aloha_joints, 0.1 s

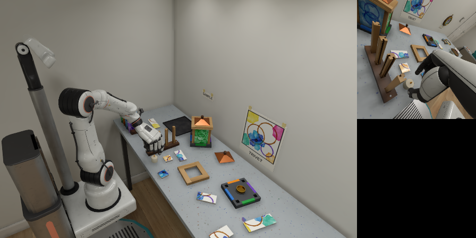R joints -38 -9 136 -64 78 97, 413 97 81, 1 -1 -100, 50 -86 2, 33, tips 21 29 176, 22 105 178, 9 61 105, -14 57 94, -30 55 85. Torso joints 406. Base. Camera -94 -799 903, 53 68 -51, 80 -60 2
[-0.656, -0.165, 2.373, -1.118, 1.359, 1.700, 0.24, 0.021, 0.029, 0.176, 0.022, 0.105, 0.178, 0.009, 0.061, 0.105, -0.014, 0.057, 0.094, -0.030, 0.055, 0.085, 0.406, 0.000, 0.000, 0.000]

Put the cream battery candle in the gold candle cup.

[-0.646, -0.158, 2.366, -1.099, 1.353, 1.687, 0.24, 0.021, 0.029, 0.176, 0.022, 0.105, 0.178, 0.009, 0.061, 0.104, -0.014, 0.057, 0.093, -0.030, 0.055, 0.084, 0.406, 0.000, 0.000, 0.000]
